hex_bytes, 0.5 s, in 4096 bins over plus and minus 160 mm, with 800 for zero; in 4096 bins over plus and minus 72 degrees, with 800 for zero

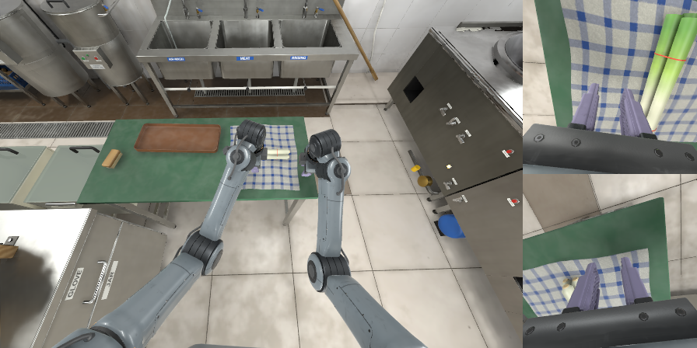R 178 606 332, -1 99 15, -8 15 -99, 32. L -21 607 349, 3 100 6, 7 -7 100, 32. Base. Camera 691, 0 89 46, 100 0 0

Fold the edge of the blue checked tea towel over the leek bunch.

7F87FF7FE7F7805800A7D800800800800800800A9F63A91887A
